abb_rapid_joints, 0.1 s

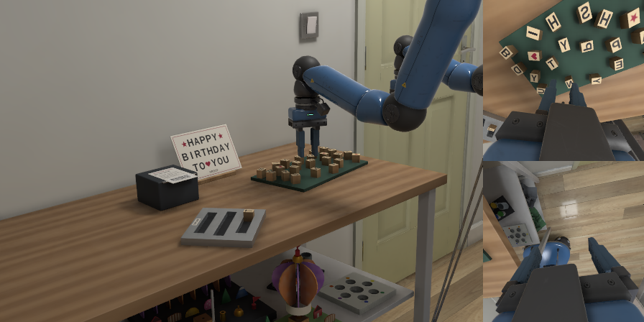R joints 9 21 89 0 -110 -9, 549 -291 98, 0 0 -100, 0 -100 0, 94. L joints -3 17 93 0 -110 -27, 530 196 82, -1 1 -100, -50 -87 0, 28. Torso joints 707. Base. Camera -536 1363 505, 73 -63 -27, -66 -75 -4
T_ROB_R: MoveAbsJ [9.1,21.0,89.2,-0.1,-110.3,-9.1], vmax, fine, tool0;
T_ROB_R: g_MoveTo 94.0;
T_ROB_L: MoveAbsJ [-2.6,16.7,92.7,-0.3,-109.8,-27.3], vmax, fine, tool0;
T_ROB_L: g_MoveTo 28.5;
Set_torso [707.1];
Set_base [0.0,0.0,0.0];

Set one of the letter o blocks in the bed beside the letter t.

T_ROB_R: MoveAbsJ [9.2,21.0,89.2,0.0,-110.3,-9.1], vmax, fine, tool0;
T_ROB_L: MoveAbsJ [-9.2,20.6,87.1,-0.1,-107.6,-17.2], vmax, fine, tool0;
Set_base [0.1,-0.1,0.0];
